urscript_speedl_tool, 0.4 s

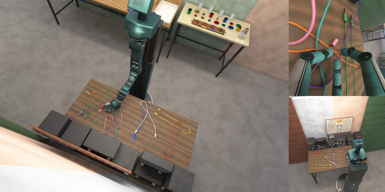R -221 1329 565, -82 56 -10, -38 -42 83, 20, tips 0 -19 153, 16 9 153, -16 9 153. Base. Camera 1374, 10 88 47, 99 -11 0

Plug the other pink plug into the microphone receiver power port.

speedl(in_tool([0.017, 0.001, 0.040, 0.09, -0.11, -0.01]), a=5)
rq_move(243)
set_thumb([0.000, 0.017, -0.008])
set_index([-0.021, -0.012, -0.010])
set_middle([0.022, -0.010, -0.010])
set_base([0.000, 0.000, 0.000])
